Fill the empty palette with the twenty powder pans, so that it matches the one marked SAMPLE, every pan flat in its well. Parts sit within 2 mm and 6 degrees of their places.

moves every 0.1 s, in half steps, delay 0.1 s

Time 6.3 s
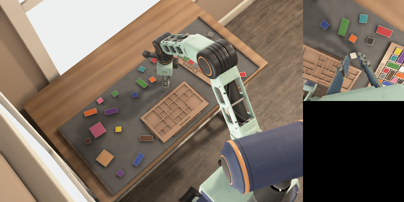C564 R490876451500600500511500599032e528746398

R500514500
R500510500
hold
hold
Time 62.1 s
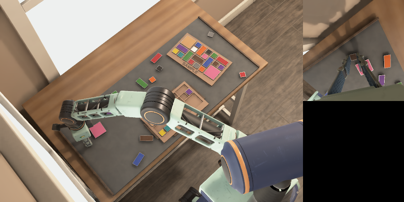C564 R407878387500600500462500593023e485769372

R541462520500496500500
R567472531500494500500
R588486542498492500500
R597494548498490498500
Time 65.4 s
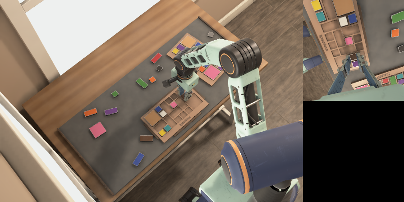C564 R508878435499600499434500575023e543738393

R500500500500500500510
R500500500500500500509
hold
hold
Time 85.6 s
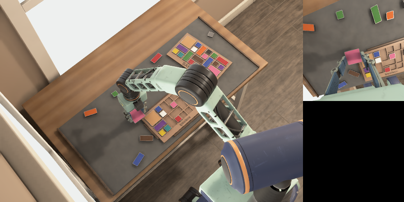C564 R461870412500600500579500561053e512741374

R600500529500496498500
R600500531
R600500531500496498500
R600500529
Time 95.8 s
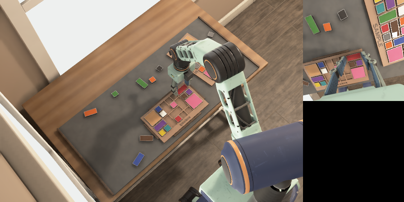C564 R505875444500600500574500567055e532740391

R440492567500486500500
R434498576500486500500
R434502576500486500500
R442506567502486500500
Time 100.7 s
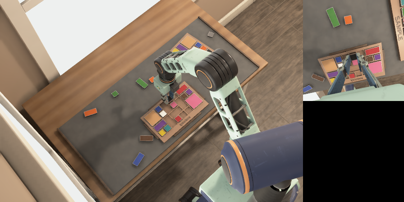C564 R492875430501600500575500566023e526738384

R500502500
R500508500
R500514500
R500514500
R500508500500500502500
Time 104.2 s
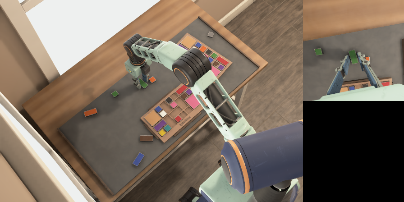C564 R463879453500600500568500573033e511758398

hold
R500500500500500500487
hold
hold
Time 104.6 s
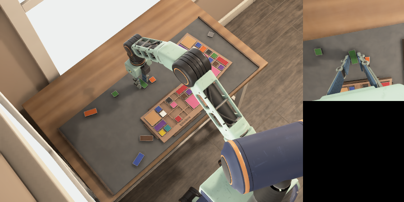C564 R463879453500600500568500573025e511758398

hold
hold
R500500500500500500494
hold
hold
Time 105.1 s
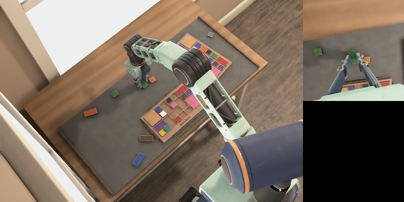C564 R463879453500600500568500573023e511758398

R500490500
R503478495
R513466483
R522462467500502500500
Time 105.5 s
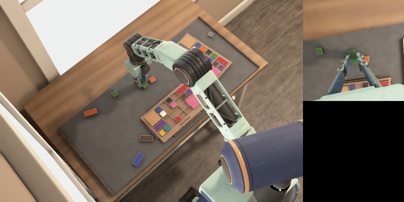C564 R463877452500600500568500573023e511757397

R534470446500504498500
R545486430500504498500
R552496422500504500500
R553498420498504500500
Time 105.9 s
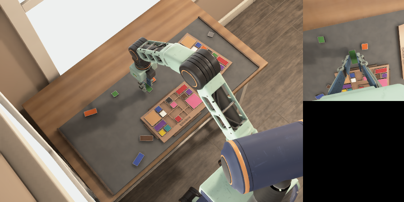C564 R470871441500600501570500571023e517746389

R553500420498504498500
R553502420498504498500
R553504420500506498500
R552506422
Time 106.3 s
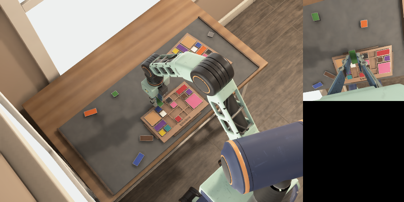C564 R482871424500600500572500569023e524737379

R545512432498504498500
R538516444498504498500
R524516465
R511512484
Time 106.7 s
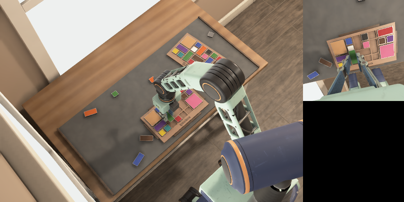C564 R492873409500600500575500567023e529732372

hold
hold
hold
hold
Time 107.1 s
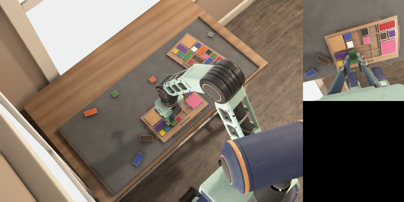C564 R493874406500600500575500566023e529732372

hold
R500506500
R500510500500502500500
R500510500
R500506500
hold
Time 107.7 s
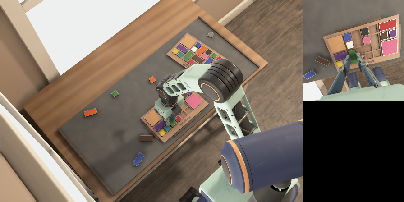C564 R493876407500600500575500566023e528732372

hold
hold
R500500500500500500510
R500500500500500500509
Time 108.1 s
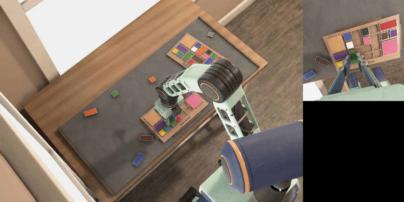C564 R493876407500600500575500566024e528732373

hold
hold
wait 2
R500496500
R496490501500500500530
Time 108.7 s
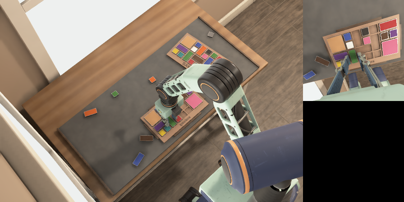C564 R493876407500600500575500566033e528732373

R478484502500502500500
R454480505500506500500
R427486511500510500500
R407492515500512500500
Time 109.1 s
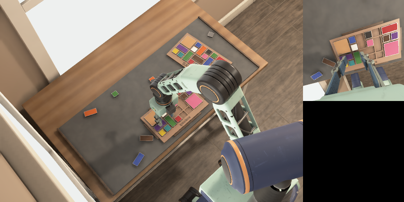C564 R486873408500600500577500563058e527732371

R395498515500514500500
R393498515500514502500
R393500515500514502500
R393500515500514502500
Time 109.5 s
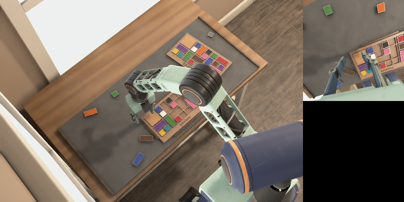C564 R463872411501600500583499555063e515739373

R393500513500514502500
R393498515500514502500
R393500515500514502500
R393500515500514502500
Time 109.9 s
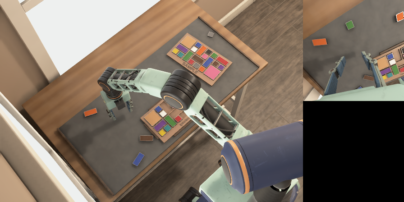C564 R440872415501600500589499546063e502750375

R393502515500514502500
R395504517500514502500
R405506515502512502500
R421508512503510504500
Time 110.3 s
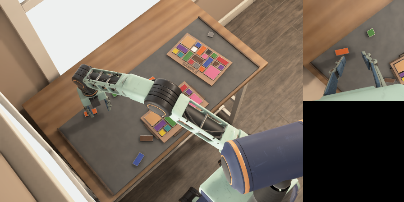C564 R417873418502600499593499536063e489767378

R451508508501508504500
R479506506
R493502504
hold
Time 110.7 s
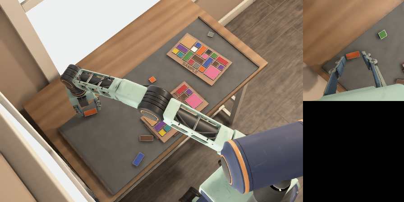C564 R408874419501600500595499532063e482780379

hold
hold
R500512500
R498524500
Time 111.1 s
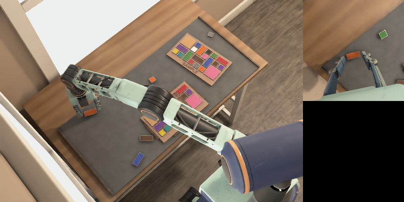C564 R408874419500600500595500532063e482780379

R498526500
R500516500
hold
R500502500
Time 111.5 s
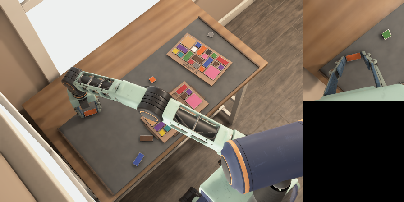C564 R408879419500600500595500532063e482782380

hold
hold
R500500500500500500487
hold
hold
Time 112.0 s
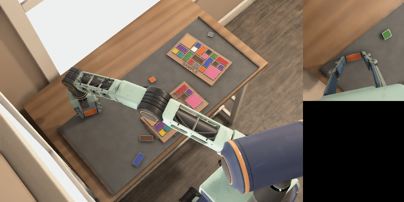C564 R408879419500600500595500532062e482782380

hold
hold
R500500500500500500494
hold
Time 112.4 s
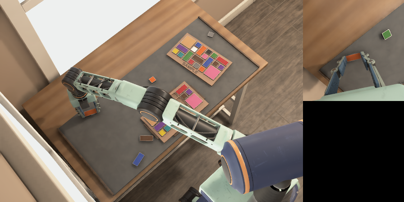C564 R408879419500600500595500532053e482782380

hold
R502488500
R504476499500502500500
R518466500500510500500
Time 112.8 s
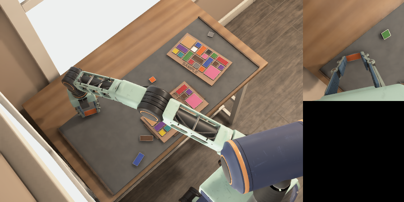C564 R408878419500600500595500532053e482782380

R537464503500518500500
R560470504500526500500
R578482505500532498500
R588494503500534498500
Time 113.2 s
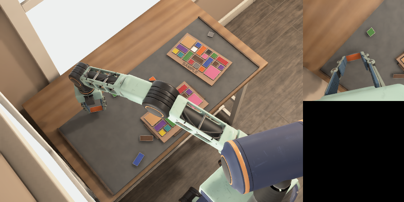C564 R418871420500600500599500516053e487770378

R590498502500536498500
R591500504500536498500
R589500505500536498500
R589502505500536498500
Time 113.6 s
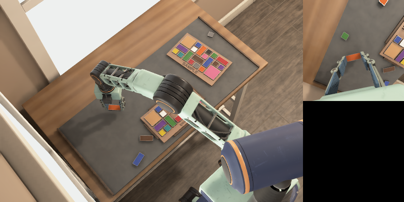C564 R438871421500600501599500489053e496755375

R589500505500534498500
R589500505500534498500
R591500504500536498500
R588500503500536498500
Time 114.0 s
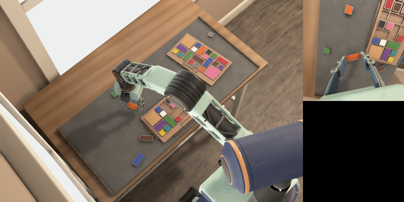C564 R457871422500600501593500463053e505746373

R589502505500536498500
R591504504498536498500
R589506505498534500500
R578512505500532500500
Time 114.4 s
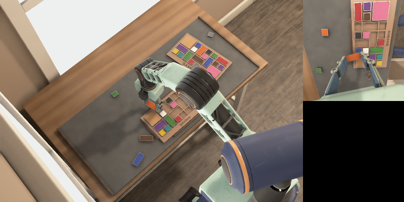C564 R477871422500600500579500439053e513740371

R562516504500528498500
R537516503500520498500
R518512500500512498500
hold
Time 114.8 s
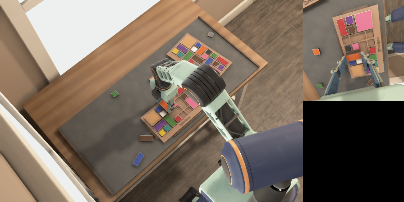C564 R488874423500600500567500426053e517737372

R500502500
hold
hold
R500508500
R500514500
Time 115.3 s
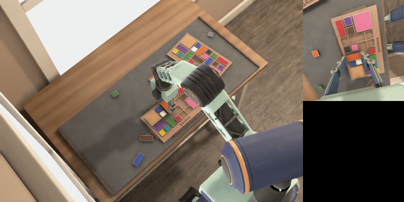C564 R489875423501600500566499425053e516738372

R500514500
R500508500
R500504500
hold
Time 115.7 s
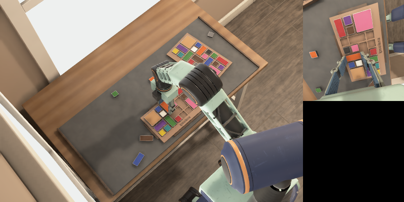C564 R489877423501600500566499425053e515739374

hold
R500500500500500500510
R500500500500500500509
hold
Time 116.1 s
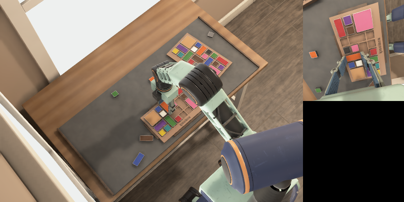C564 R489877423501600500566499425053e515739374

hold
hold
hold
R500494500
R496486503500500500470
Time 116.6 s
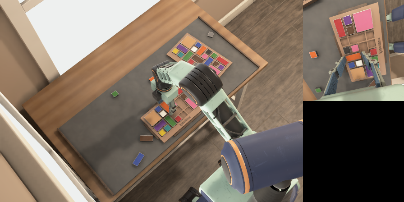C564 R489877423501600500566499425062e515739374

R479478506
R460478512500502500500
R434484519
R416490527500504500500
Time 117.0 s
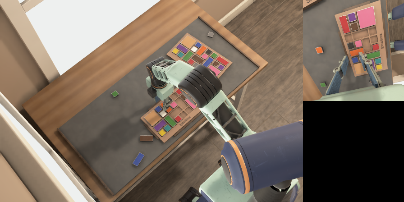C564 R483873425501600500565500424036e515739372

R406496529
R404500529500504500500
R404500529
R404500531500504502500
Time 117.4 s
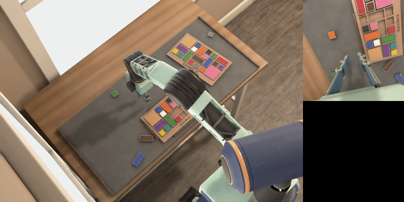C564 R462872431501600500563499423032e504747375

R404502531
R406504529502504502500
R416508527
R431508522500502502500
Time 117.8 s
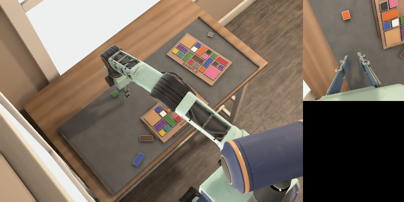C564 R442873438502600500561499421032e494760379

R456508515
R479506508
hold
hold
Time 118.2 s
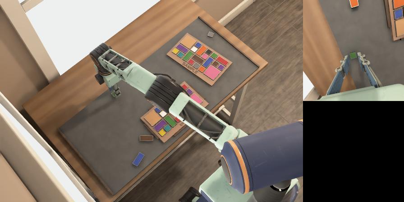C564 R433874441501600500561499421032e489770382

hold
hold
R500512500
R500524500
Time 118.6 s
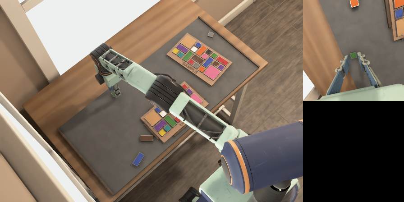C564 R433874441501600500561500421032e489769382

R500526500
R498516500
R500506500
hold
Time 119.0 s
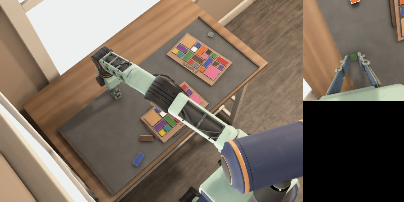C564 R433879441501600500561500421032e488772383

hold
hold
R500500500500502500487
hold
hold
